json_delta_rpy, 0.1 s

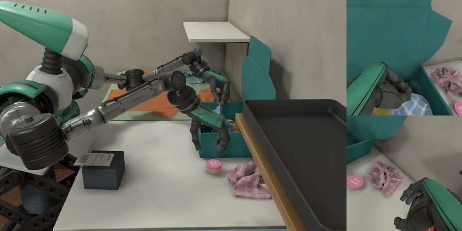R 611 -242 985, 0 1 -100, 98 18 0, 36, tips 15 22 124, 21 72 125, 4 72 125, -13 73 121, -28 74 109. L 680 123 974, 5 -62 -79, -100 -8 0, 0, tips 15 -41 125, 22 -52 126, 7 -50 126, -12 -47 122, -28 -49 110. Base. Camera 554 -1041 1418, -4 92 -40, 100 5 0

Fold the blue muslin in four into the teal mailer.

{"left": {"position": {"x": -0.4, "y": -0.3, "z": 16.9}, "rotation": {"roll": -1.6, "pitch": -0.3, "yaw": 0.0}}}
